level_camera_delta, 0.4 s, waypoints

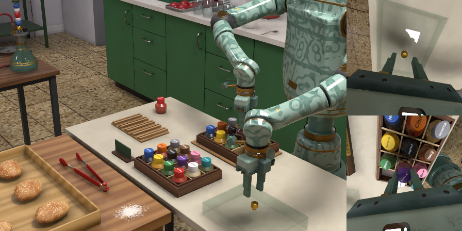R 258 803 1710, 0 100 0, 40 -1 91, 32. L 231 806 1265, 0 100 1, 79 0 61, 43. Base. Camera 916, 0 41 91, 100 0 0

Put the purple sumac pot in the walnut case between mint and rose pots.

R500511501500500500468 L500500500 B500500500
